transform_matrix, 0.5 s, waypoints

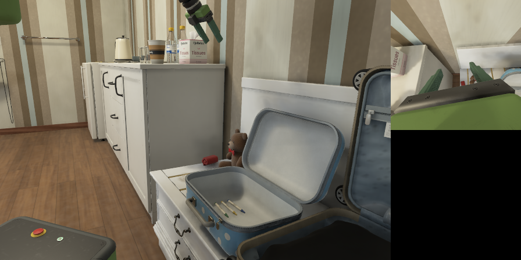R 779 -410 577, 53 -36 -77, -56 -83 0, 79. Camera -396 -753 484, 91 33 -25, 34 -94 0
matrix: 0.637 -0.557 0.533 0.779 -0.426 -0.831 -0.359 -0.410 0.643 0.001 -0.766 0.577; gripper: 0.079

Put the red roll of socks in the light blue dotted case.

matrix: 0.645 -0.557 0.523 0.780 -0.432 -0.830 -0.351 -0.411 0.630 0.001 -0.777 0.449
